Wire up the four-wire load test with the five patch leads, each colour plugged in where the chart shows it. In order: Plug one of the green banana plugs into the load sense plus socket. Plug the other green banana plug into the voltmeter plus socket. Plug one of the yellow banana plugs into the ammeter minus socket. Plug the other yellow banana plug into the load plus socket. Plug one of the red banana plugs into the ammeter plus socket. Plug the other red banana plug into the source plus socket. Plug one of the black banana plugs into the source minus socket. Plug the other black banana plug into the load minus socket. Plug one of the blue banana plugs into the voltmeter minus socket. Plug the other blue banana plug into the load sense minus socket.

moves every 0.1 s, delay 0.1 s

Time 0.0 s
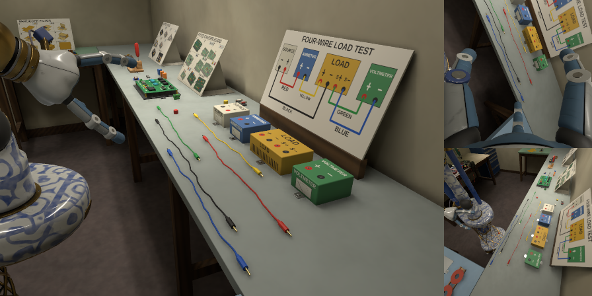C525 R448546397549558565586475456142t500418647i571541647m429541647e366479413

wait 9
Rt500501500i499499500m501499500
Rt500504500i493496501m507496501
Rt500523506i477487506m523487506
Rt500535507i475486505m525486505
Rt500533505i475486503m525486503
Rt500522501i475486500m525486500
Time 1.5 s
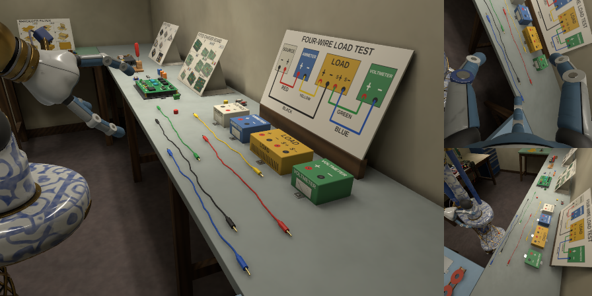C525 R448546397549558565586475456119t500432650i558533650m442533650e366479413

Rt500512498i476486497m524486497
Rt500509497i476486495m524486495
Rt500511495
Rt500511495
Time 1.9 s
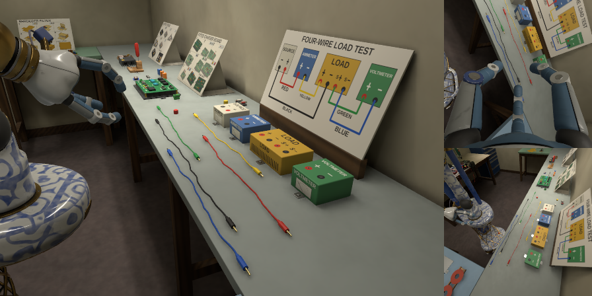C525 R448546397549558565586475456046t500463652i524514650m476514650e366479413

hold
hold
B501501501
B506504509
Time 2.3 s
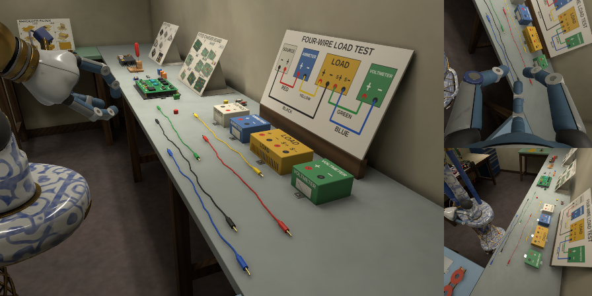C525 R448546397549558565586475456026t500473647i516509647m484509647e366479413

B515512524
B526521540
B534528553
B538531561
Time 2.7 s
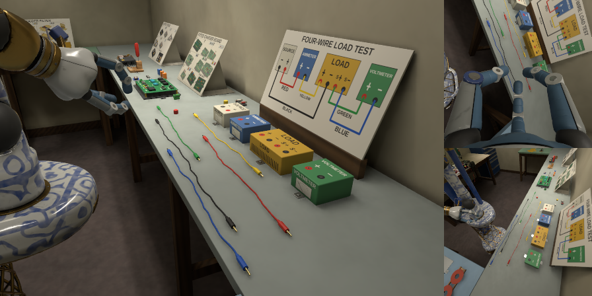C525 R453546408545558568589475462026t500473647i515509647m485509647e371479419

B538532563
B535530557
B530525547
B521517533
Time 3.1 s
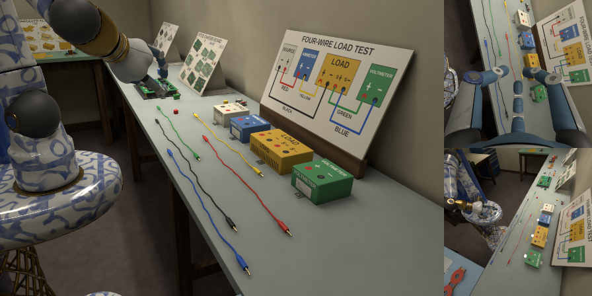C525 R465546436534558574594476476026t500473647i515509647m485509647e382479435

B510508516
hold
hold
hold
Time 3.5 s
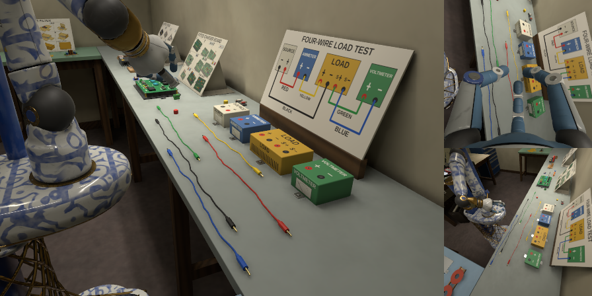C525 R468546452528558577596476484026t500473647i515509647m485509647e386479442

hold
hold
hold
R500501501499499501500
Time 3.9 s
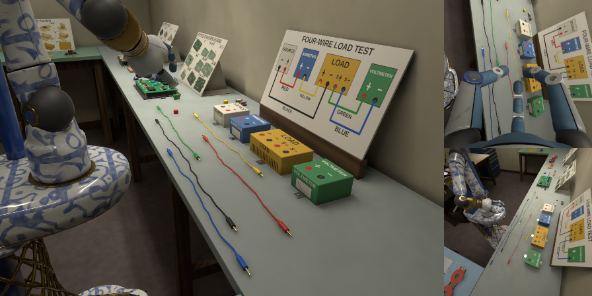C525 R468546451528558577596475484026t500473647i515509647m485509647e386479442

R498504504498496502500
R496510508496490504500
R494516512493484507500
R492521515489479509500
